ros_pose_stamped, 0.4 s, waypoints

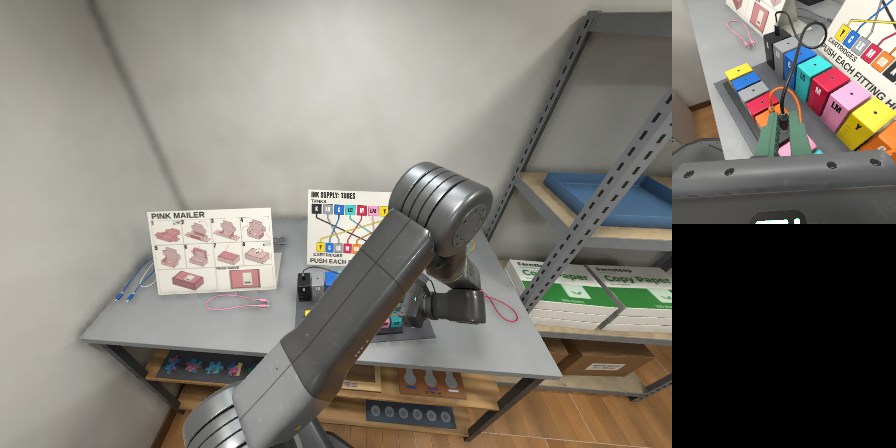R 170 -441 141, 79 33 -52, 42 -91 7, 11. Base. Head -38 39. Camera -103 -56 791, 62 -48 -62, -61 -79 0
pose: {position: {x: 0.1697, y: -0.4410, z: 0.1409}, orientation: {x: -0.848, y: -0.203, z: -0.483, w: 0.077}}
gripper: {position: 0.0109}
base: {forward: 0.0000, left: 0.0000, turn_left: 0.000}
head: {pan: -0.656, tilt: 0.672}

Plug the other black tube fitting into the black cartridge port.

pose: {position: {x: 0.1900, y: -0.4312, z: 0.0902}, orientation: {x: -0.843, y: -0.195, z: -0.488, w: 0.113}}
gripper: {position: 0.0000}
